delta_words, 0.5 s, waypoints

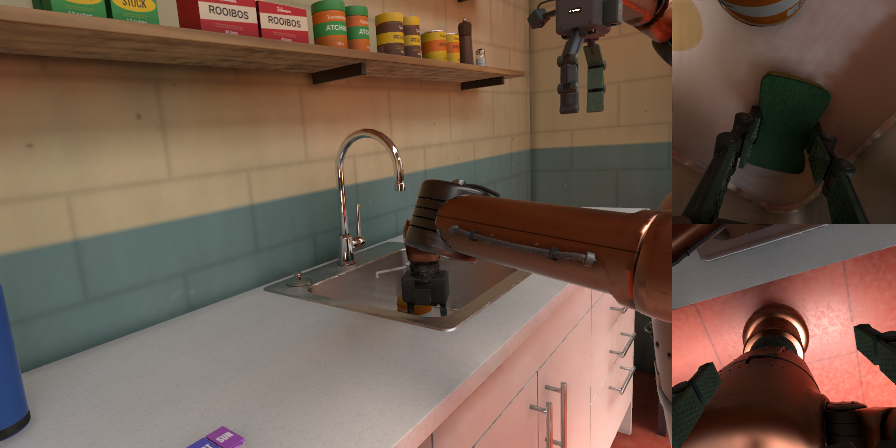R 408 -8 801, 0 100 0, 66 0 75, 138. L 167 483 994, 0 100 1, 94 0 -33, 48. Camera 1252, -1 18 98, 100 8 0

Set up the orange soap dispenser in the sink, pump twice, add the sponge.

R right 0 L down 2 tipaway 0 open 18
